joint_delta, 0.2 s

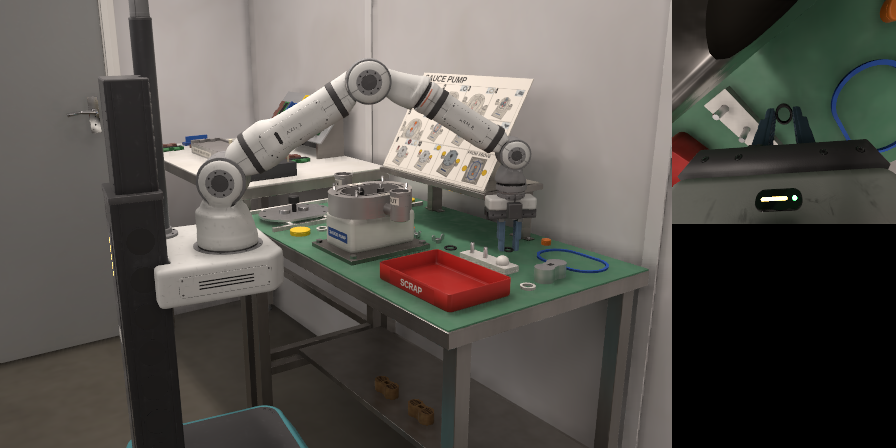R joints 24 52 71 0 57 -92, 674 -271 35, 0 0 -100, 93 -37 0, 23. Torso joints 420. Base. Camera -307 -1525 529, 38 89 -27, 92 -40 -2

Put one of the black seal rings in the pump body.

R513427574500499510499 B500500500
